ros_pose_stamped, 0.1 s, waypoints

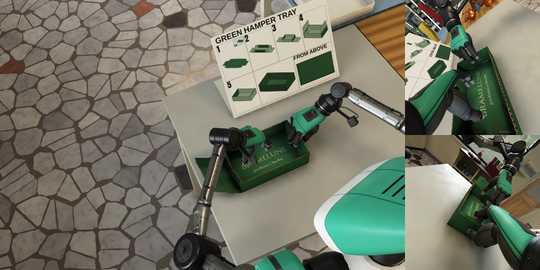R 560 -96 42, 0 18 -98, -5 98 18, 3, tips 16 44 122, 25 62 125, 6 62 124, -10 43 57, -22 41 51. L 567 60 66, 1 1 -100, -32 95 1, 73, tips 15 -2 125, 23 -89 126, 6 -90 125, -10 -40 66, -22 -39 59. Base. Camera -138 341 1327, 55 -10 -83, -35 -93 -12
right_pose: {position: {x: 0.5599, y: -0.0959, z: 0.0416}, orientation: {x: -0.025, y: 0.996, z: 0.091, w: 0.001}}
right_gripper: {position: 0.0027}
right_thumb: {thumb_x: 0.0161, thumb_y: 0.0441, thumb_z: 0.1218}
right_index: {index_x: 0.0249, index_y: 0.0616, index_z: 0.1251}
right_middle: {middle_x: 0.0057, middle_y: 0.0619, middle_z: 0.1243}
right_ring: {ring_x: -0.0098, ring_y: 0.0433, ring_z: 0.0565}
right_little: {little_x: -0.0221, little_y: 0.0413, little_z: 0.0514}
left_pose: {position: {x: 0.5670, y: 0.0599, z: 0.0656}, orientation: {x: -0.163, y: 0.987, z: 0.006, w: 0.004}}
left_gripper: {position: 0.0730}
left_thumb: {thumb_x: 0.0153, thumb_y: -0.0018, thumb_z: 0.1254}
left_index: {index_x: 0.0234, index_y: -0.0895, index_z: 0.1257}
left_middle: {middle_x: 0.0059, middle_y: -0.0902, middle_z: 0.1254}
left_ring: {ring_x: -0.0101, ring_y: -0.0400, ring_z: 0.0660}
left_little: {little_x: -0.0217, little_y: -0.0387, little_z: 0.0590}
base: {forward: 0.0000, left: 0.0000, turn_left: 0.000}

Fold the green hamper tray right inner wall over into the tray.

right_pose: {position: {x: 0.5599, y: -0.0960, z: 0.0416}, orientation: {x: -0.026, y: 0.996, z: 0.091, w: 0.001}}
right_gripper: {position: 0.0003}
right_thumb: {thumb_x: 0.0206, thumb_y: 0.0760, thumb_z: 0.1026}
right_index: {index_x: 0.0208, index_y: 0.0406, index_z: 0.1161}
right_middle: {middle_x: 0.0052, middle_y: 0.0460, middle_z: 0.1171}
right_ring: {ring_x: -0.0099, ring_y: 0.0429, ring_z: 0.0566}
right_little: {little_x: -0.0216, little_y: 0.0413, little_z: 0.0524}
left_pose: {position: {x: 0.5656, y: 0.0598, z: 0.0376}, orientation: {x: -0.043, y: 0.999, z: 0.016, w: 0.005}}
left_gripper: {position: 0.0747}
left_thumb: {thumb_x: 0.0152, thumb_y: -0.0020, thumb_z: 0.1244}
left_index: {index_x: 0.0236, index_y: -0.0912, index_z: 0.1256}
left_middle: {middle_x: 0.0059, middle_y: -0.0910, middle_z: 0.1254}
left_ring: {ring_x: -0.0102, ring_y: -0.0401, ring_z: 0.0668}
left_little: {little_x: -0.0215, little_y: -0.0387, little_z: 0.0586}
base: {forward: 0.0000, left: -0.0002, turn_left: -0.001}
